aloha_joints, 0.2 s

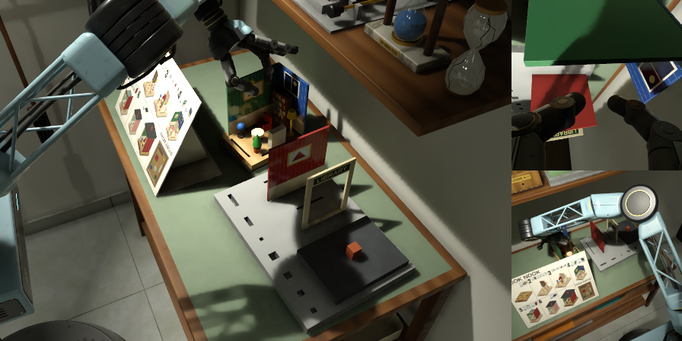R joints 4 54 61 87 -85 89 56, 805 259 227, 41 -49 -77, 90 36 25, 26, tips 0 -26 176, 30 125 157, 0 24 178, -30 122 159. Torso joints 466. Base. Camera 374 -699 973, 28 64 -71, 92 -40 0
[0.071, 0.946, 1.066, 1.517, -1.478, 1.553, 0.970, 0.17, 0.000, -0.026, 0.176, 0.030, 0.125, 0.157, 0.000, 0.024, 0.178, -0.030, 0.122, 0.159, 0.466, 0.000, 0.000, 0.000]

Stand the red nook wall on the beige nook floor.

[0.215, 0.921, 1.148, 1.638, -1.409, 1.466, 0.907, 0.18, 0.000, -0.026, 0.176, 0.030, 0.125, 0.157, 0.000, 0.024, 0.178, -0.030, 0.126, 0.156, 0.466, 0.000, 0.000, 0.000]
